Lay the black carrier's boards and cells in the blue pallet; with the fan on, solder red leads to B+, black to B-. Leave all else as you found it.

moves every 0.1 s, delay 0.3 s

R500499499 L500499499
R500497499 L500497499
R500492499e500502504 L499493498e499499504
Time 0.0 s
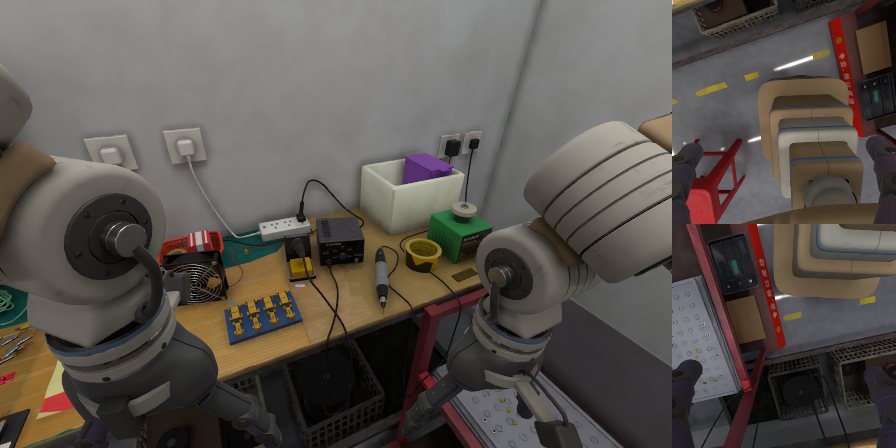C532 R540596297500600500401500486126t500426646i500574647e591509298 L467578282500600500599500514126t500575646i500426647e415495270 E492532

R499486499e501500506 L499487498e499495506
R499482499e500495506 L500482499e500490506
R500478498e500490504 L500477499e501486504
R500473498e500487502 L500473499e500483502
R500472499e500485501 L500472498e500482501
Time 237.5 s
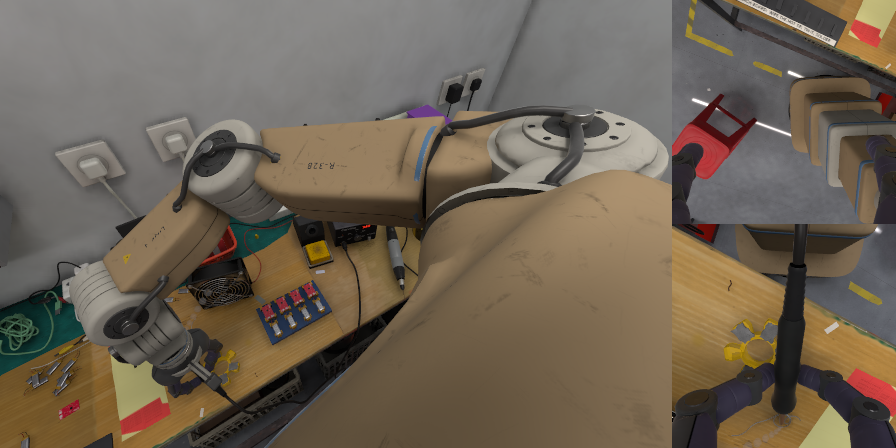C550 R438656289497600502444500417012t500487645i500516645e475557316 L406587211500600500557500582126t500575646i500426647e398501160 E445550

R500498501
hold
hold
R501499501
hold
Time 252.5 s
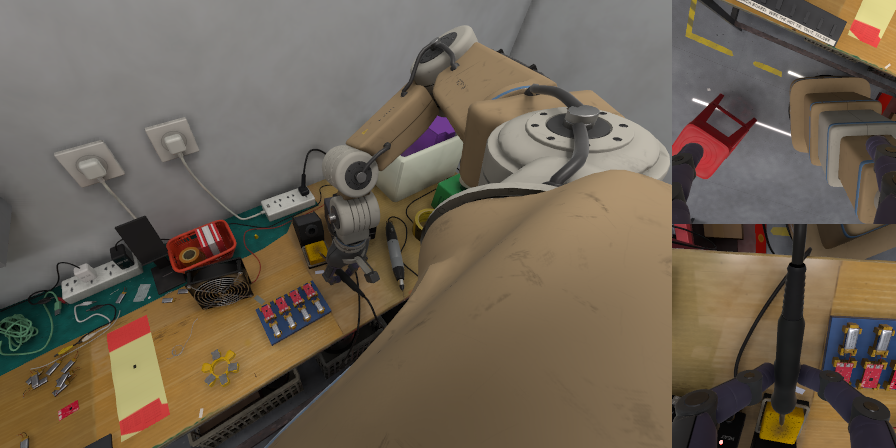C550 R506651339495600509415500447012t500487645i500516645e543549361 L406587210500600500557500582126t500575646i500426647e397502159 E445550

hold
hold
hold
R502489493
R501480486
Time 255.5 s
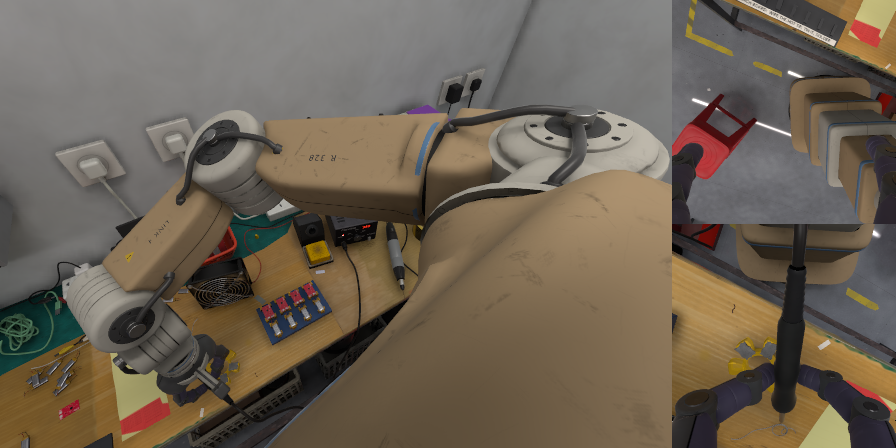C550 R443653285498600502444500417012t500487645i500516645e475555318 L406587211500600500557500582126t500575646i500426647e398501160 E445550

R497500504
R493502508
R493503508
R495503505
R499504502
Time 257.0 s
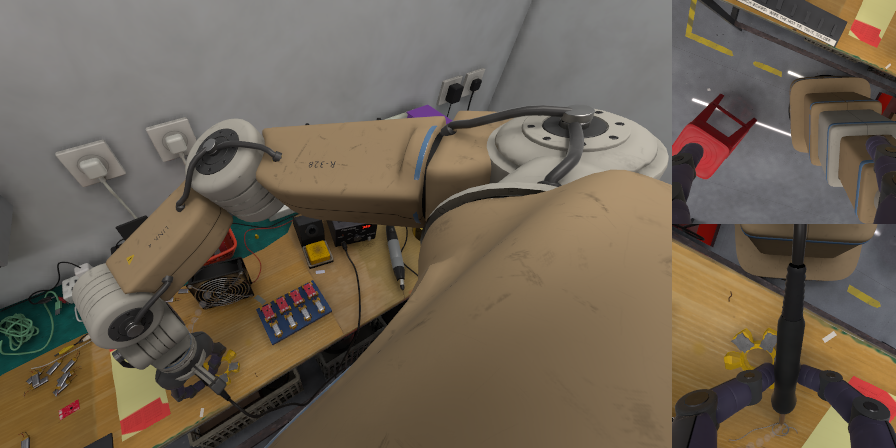C550 R440656288498600502444500417012t500487645i500516645e475557317 L406587211500600500557500582126t500575646i500426647e398501160 E445550

hold
hold
R502498500
R503498499
hold
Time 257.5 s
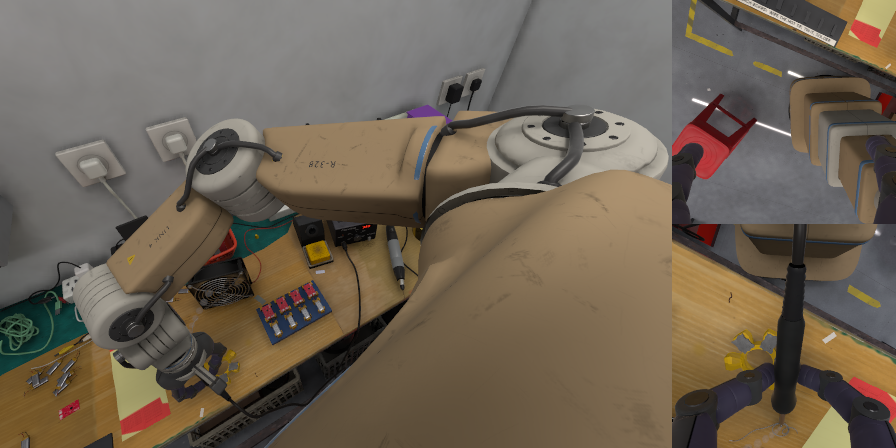C550 R440656288498600502444500417012t500487645i500516645e475557317 L406587211500600500557500582126t500575646i500426647e398501160 E445550

hold
hold
R502499500
hold
R502498500
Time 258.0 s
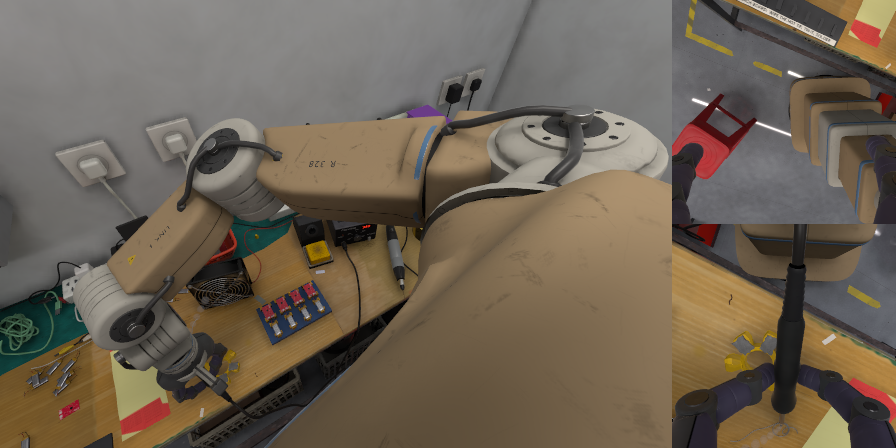C550 R441656287498600502444500417012t500487645i500516645e475557317 L406587211500600500557500582126t500575646i500426647e398501160 E445550

R502498500
hold
R503497499
R504489499
R506480501e498484506
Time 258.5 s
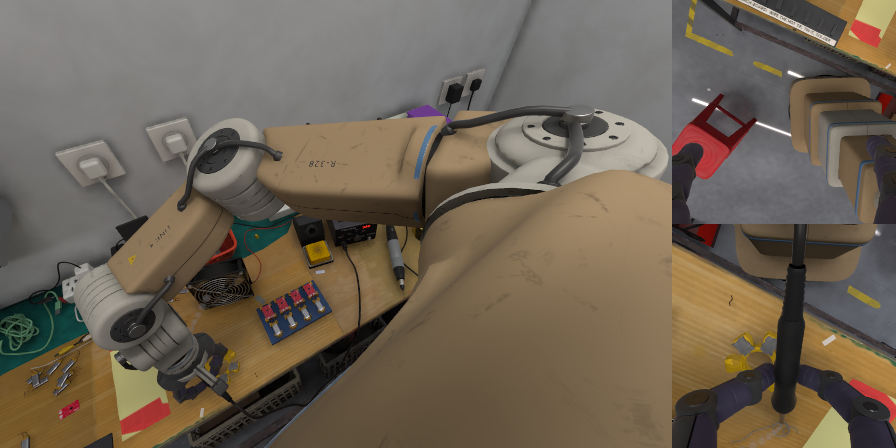C550 R441656287498600502444500417012t500487645i500516645e475557317 L406587211500600500557500582126t500575646i500426647e398501160 E445550

R512477504500498500500e501482512
R519478508500495500500
R531484516500492500500
R544490524500489500500
R551495529500488500500
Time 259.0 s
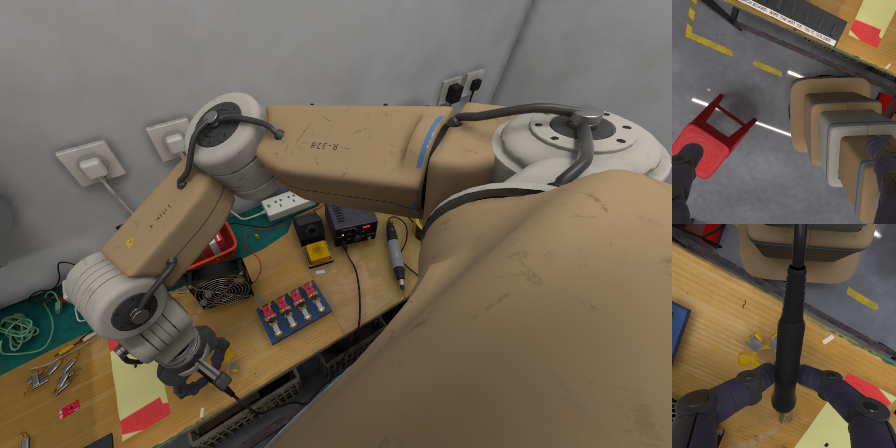C550 R445648288497600502446500416012t500487645i500516645e476552321 L406587211500600500557500582126t500575646i500426647e398502160 E445550

R554497531500487500500
R555498531501487500500
R555499531501487500500e541496535
R553500531500488500500e548496534
R550502531500488500500e554498531
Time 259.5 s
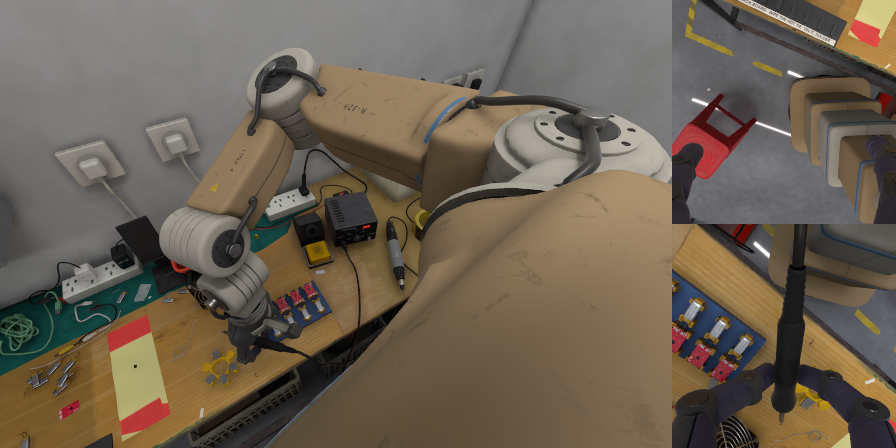C550 R469644302496600501465500406012t500487645i500516645e489548340 L406587210500600500557500582126t500575646i500426647e398502160 E445550

R543504528500490500500e554500525
R535506523500492500500
R527506518
R520505512e534508506
R510502506e520508502
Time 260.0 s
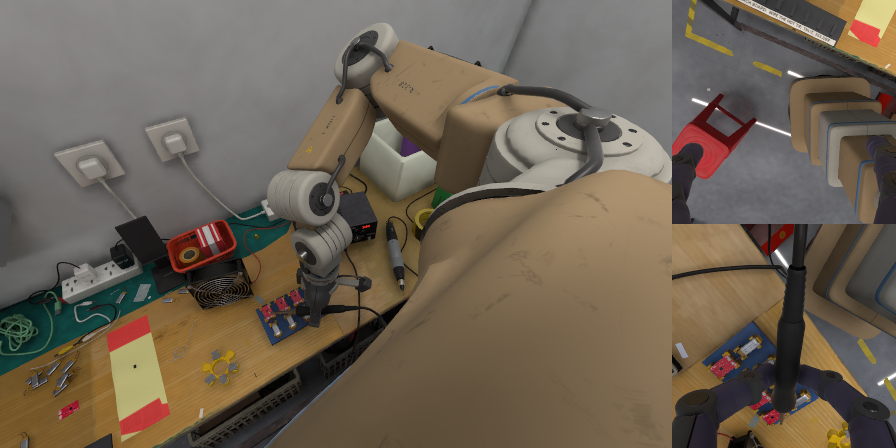C550 R494646318494600500485500401012t500487645i500516645e515547357 L406587210500600500557500582126t500575646i500426647e397501159 E445550

R504500502501500500500e506504500
Re499500500
hold
hold
R501499499
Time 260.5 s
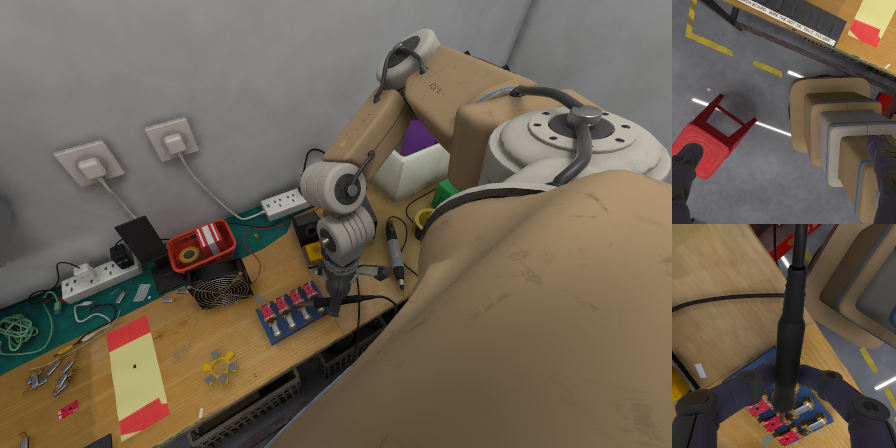C550 R501648323494600501488500401012t500487645i500516645e530550361 L406587210500600500557500582126t500575646i500426647e397502159 E445550

R501501499
R500505499
R499507500
R500506500
R500504499
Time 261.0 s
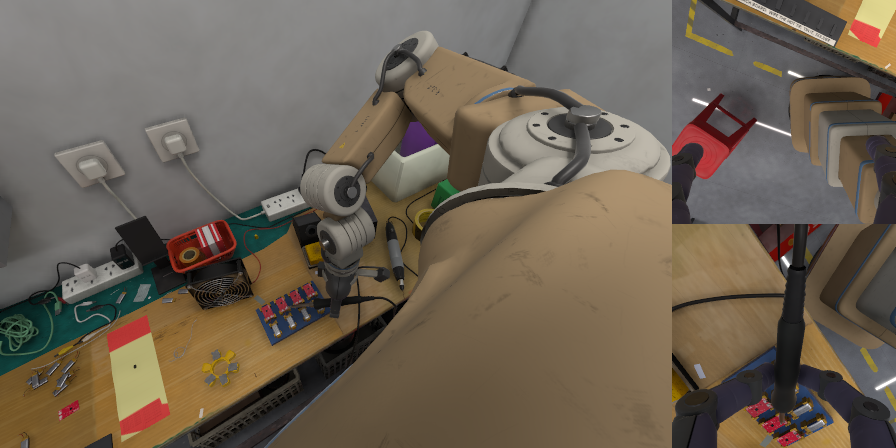C550 R501649322494600501488500401012t500487645i500516645e530550361 L406587210500600500557500582126t500575646i500426647e397502160 E445550

R501501499
hold
hold
hold
hold
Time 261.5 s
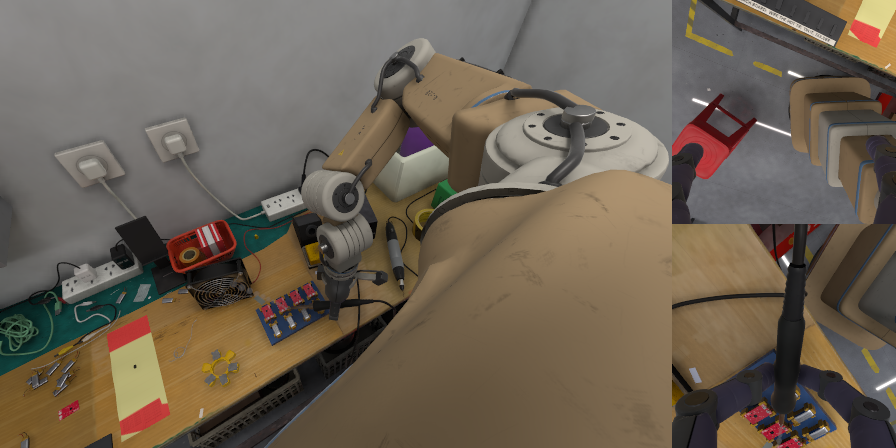C550 R501652323494600501487500401012t500487645i500516645e530552360 L406587210500600500557500582126t500575646i500426647e397502159 E445550

hold
hold
hold
hold
hold
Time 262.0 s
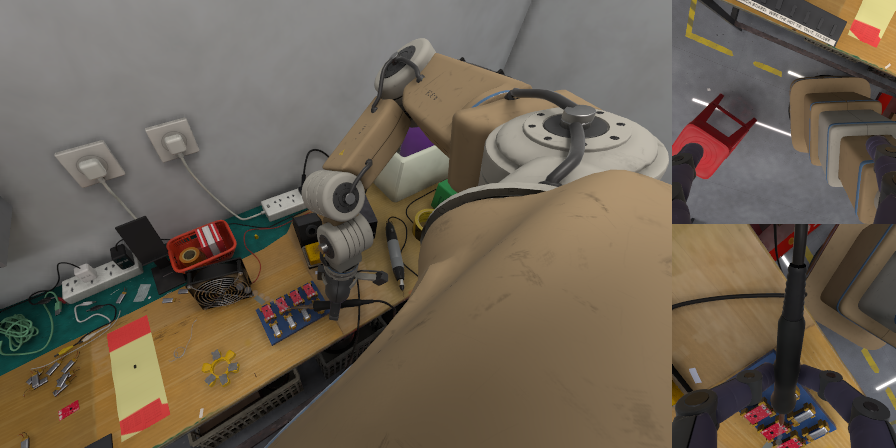C550 R501652322494600501487500401012t500487645i500516645e530552360 L406587210500600500557500582126t500575646i500426647e397502159 E445550

hold
hold
hold
hold
hold
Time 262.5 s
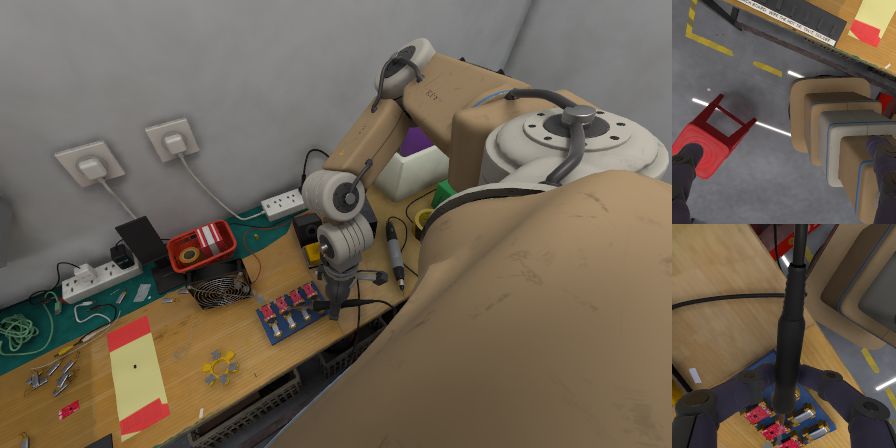C550 R501652322494600501487500401012t500487645i500516645e530552360 L406587210500600500557500582126t500575646i500426647e397502159 E445550

hold
hold
R500491495500505500500
R500483491500512501500
R500481492500520501500
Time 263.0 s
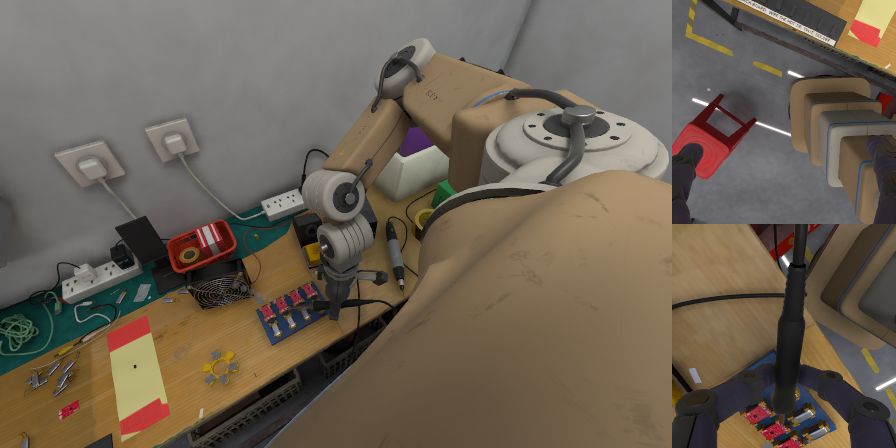C550 R501652322494600501487500401012t500487645i500516645e530552360 L406587210500600500557500582126t500575646i500426647e397502159 E445550

R501482495500526501500
R501486501500530501500
R500489507501530501500e495490501
R498492511501531501500e495489500
R495494512501530501500
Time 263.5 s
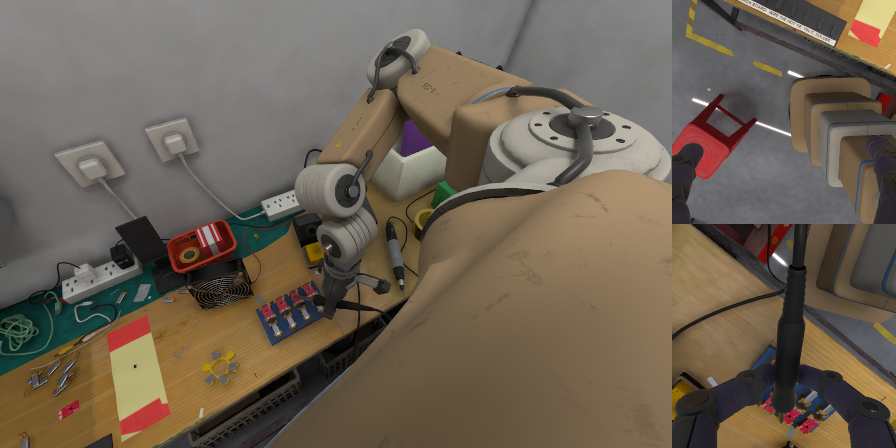C550 R501644320493600503456500410012t500487645i500516645e527550360 L406587210500600500557500582126t500575646i500426647e397502160 E445550

R491494514501531501500
R490495517501529500500
R495495522501522500500
R502494526501514501500
R506494525500507501500
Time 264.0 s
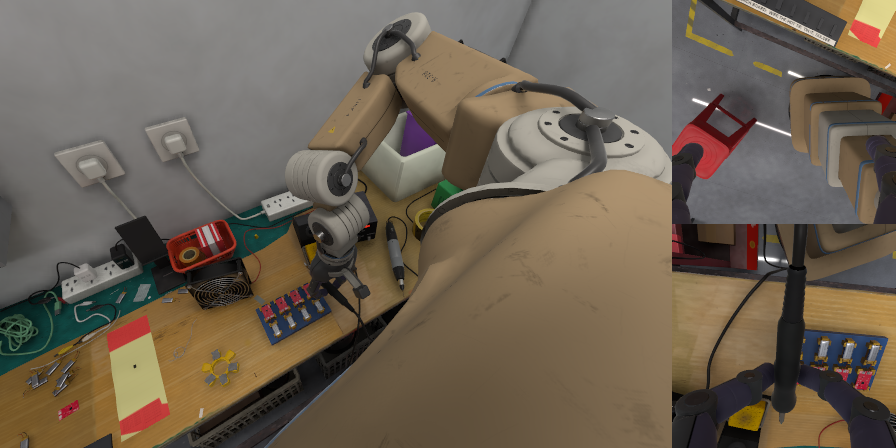C550 R498641327495599508415500448012t500487645i500516645e525545360 L406587210500600500557500582126t500575646i500426647e397502159 E445550

R507496520500502500500
R505497511
hold
hold
hold
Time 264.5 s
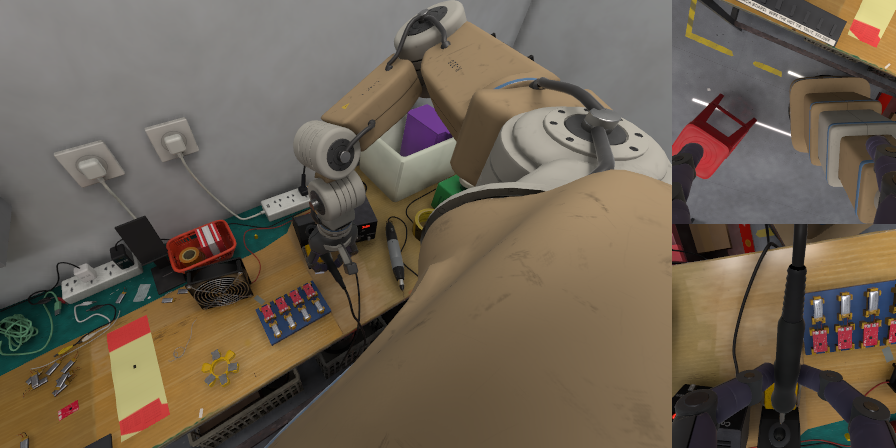C550 R499639339496599510406500465012t500487645i500516645e535542362 L406587210500600500557500582126t500575646i500426647e397502159 E445550

hold
hold
hold
hold
hold
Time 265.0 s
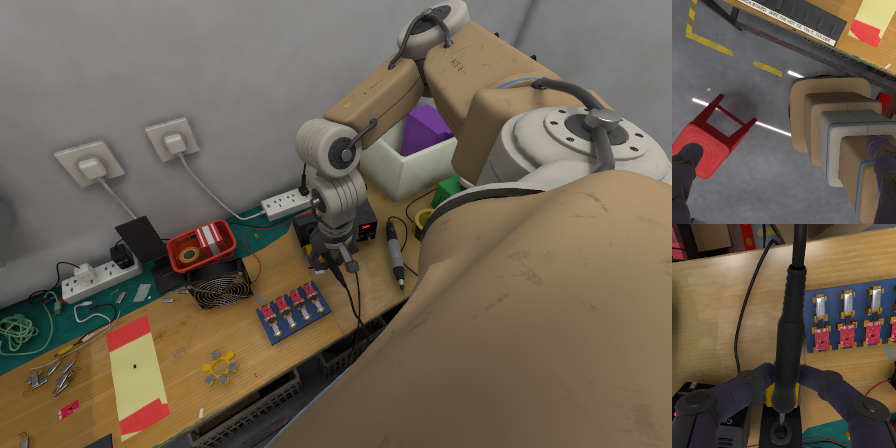C550 R499639339496599510406500465012t500487645i500516645e536542362 L406587210500600500557500582126t500575646i500426647e397502159 E445550

hold
hold
hold
hold
hold
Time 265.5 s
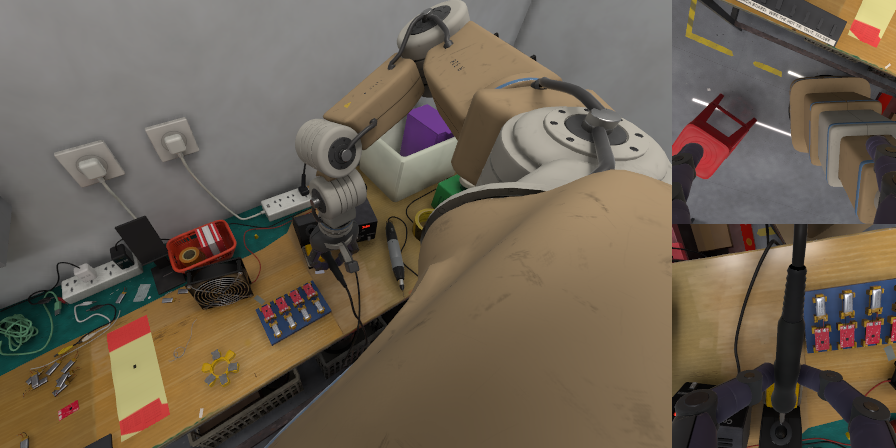C550 R499639339496599510406500465012t500487645i500516645e536542362 L406587210500600500557500582126t500575646i500426647e397502159 E445550

hold
hold
hold
hold
hold
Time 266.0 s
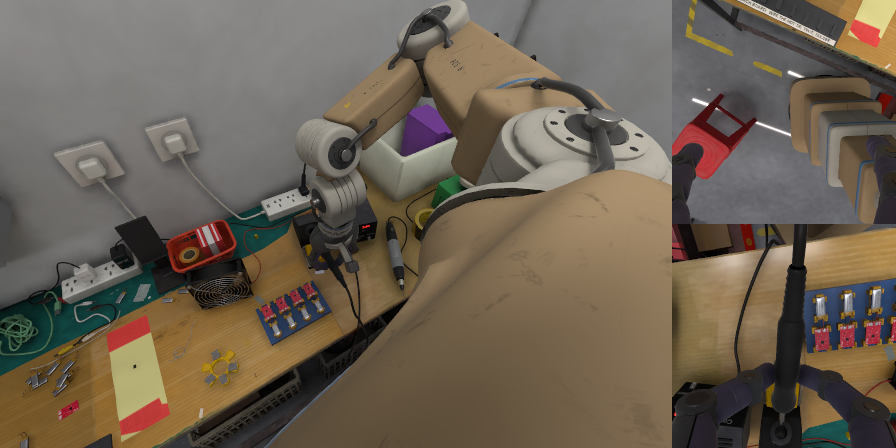C550 R499639339496599510406500465012t500487645i500516645e536542362 L406587210500600500557500582126t500575646i500426647e397502159 E445550

hold
hold
hold
hold
hold
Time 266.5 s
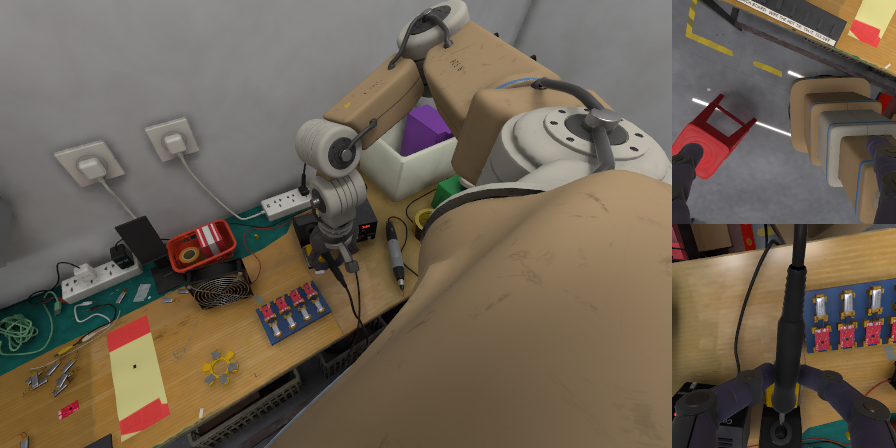C550 R499639339496599510406500465012t500487645i500516645e536542362 L406587210500600500557500582126t500575646i500426647e397502159 E445550

hold
hold
hold
hold
hold
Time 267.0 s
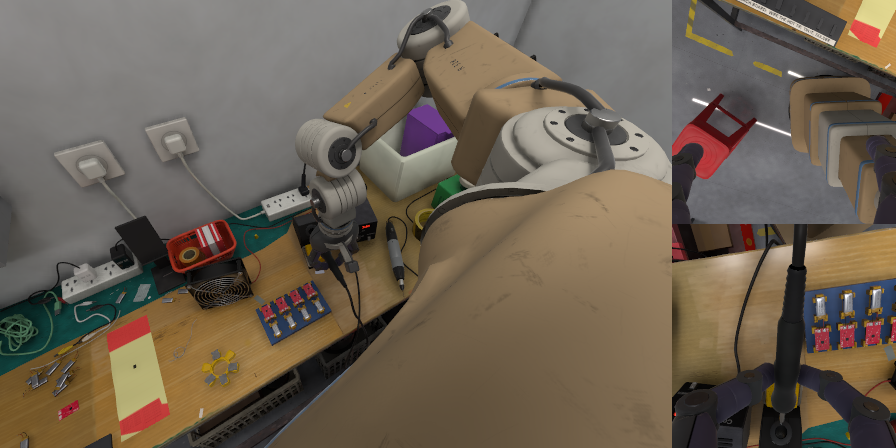C550 R499639339496599510406500465012t500487645i500516645e536542362 L406587210500600500557500582126t500575646i500426647e397502159 E445550

hold
hold
hold
hold
hold
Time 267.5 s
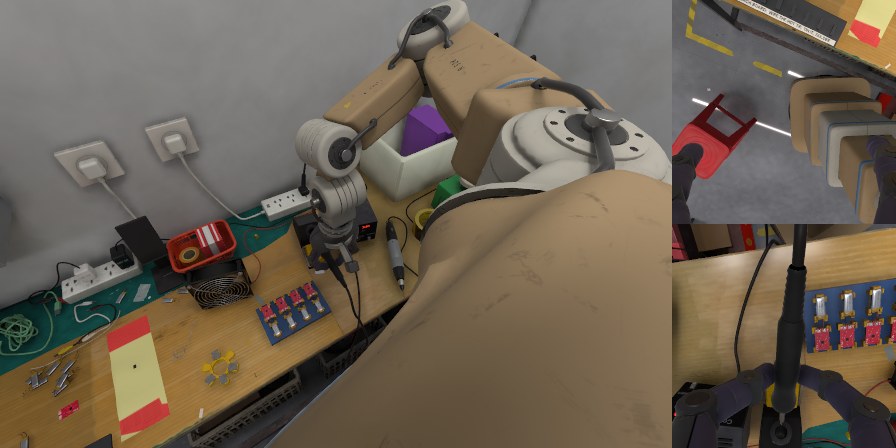C550 R499639339496599510406500465012t500487645i500516645e536542362 L406587210500600500557500582126t500575646i500426647e397502159 E445550

hold
R497502508
R493505517
R491508522
R491509525499500500500
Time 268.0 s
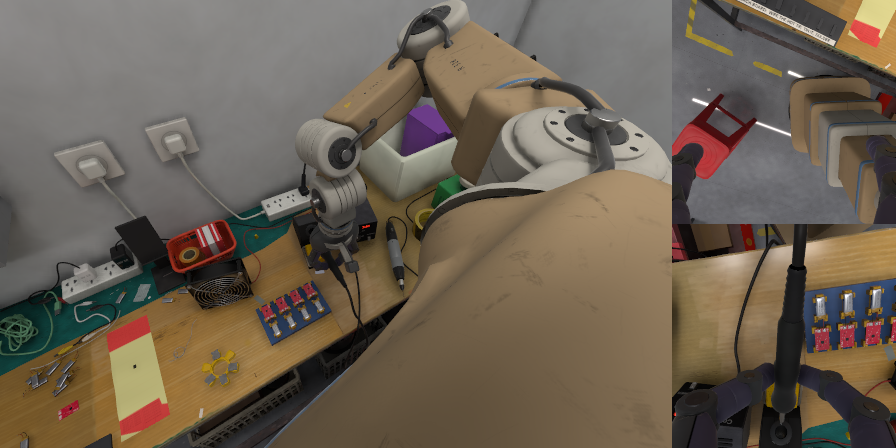C550 R499639340496599510407500465012t500487645i500516645e536542362 L406587210500600500557500582126t500575646i500426647e397502159 E445550

R491511527
R490512528500500501500
R491510525e492502499
R493508520
R495506515
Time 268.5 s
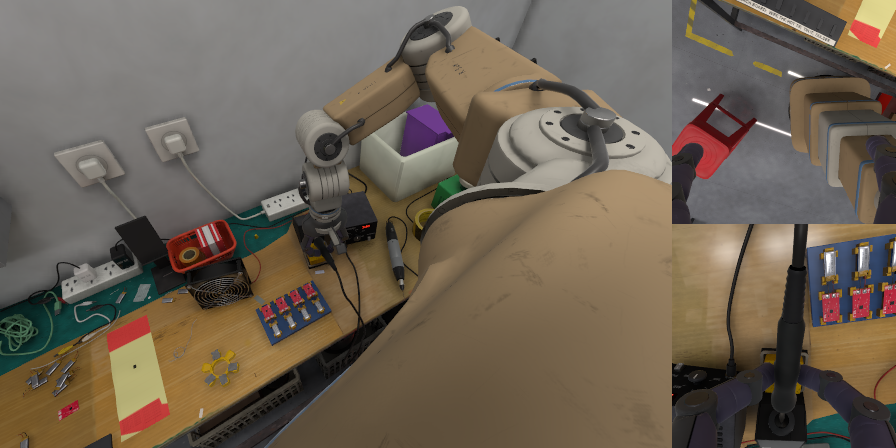C550 R494645353496600509406500465012t500487645i500516645e537543362 L406587210500600500557500582126t500575646i500426647e397502159 E445550

R497504510
R497503507
R497502506
R499501504
R500499501
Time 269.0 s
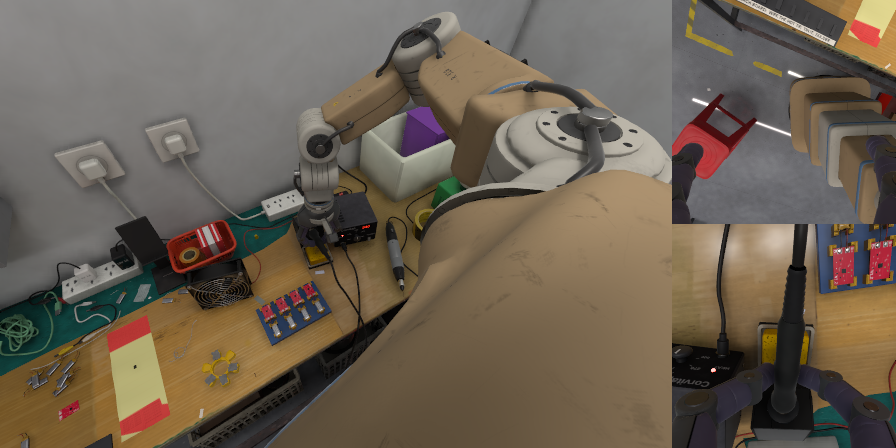C550 R490650362496600509406499465012t500487645i500516645e535545362 L406587210500600500557500582126t500575646i500426647e397502159 E445550

hold
hold
hold
hold
hold
